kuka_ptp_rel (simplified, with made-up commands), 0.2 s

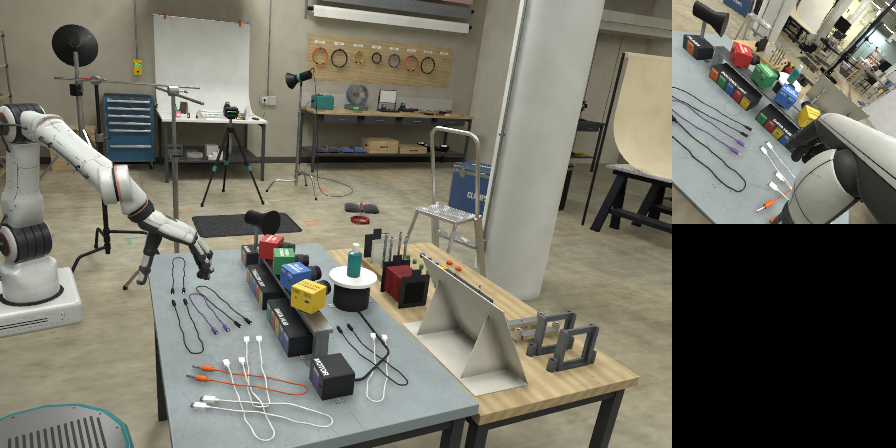R joints 66 4 104 19 72 -102, 383 -408 263, 0 0 -100, 100 0 0, 135, tips 21 -15 175, 28 148 177, 6 132 177, -18 140 174, -40 145 147. Torso joints 474. Base. Camera 55 -1654 836, 53 79 -31, 84 -53 8

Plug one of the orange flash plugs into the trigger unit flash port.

PTP_REL {A1 -0.05, A2 0.02, A3 0.02, A4 0.04, A5 -0.08, A6 0.04}
GRIP(98.7)
SET_index({index_x -3.6, index_y 0.0, index_z -1.1})
SET_middle({middle_x 2.1, middle_y -40.8, middle_z -47.9})
SET_ring({ring_x 2.1, ring_y -53.6, ring_z -54.5})
SET_little({little_x 9.2, little_y -68.9, little_z -28.8})
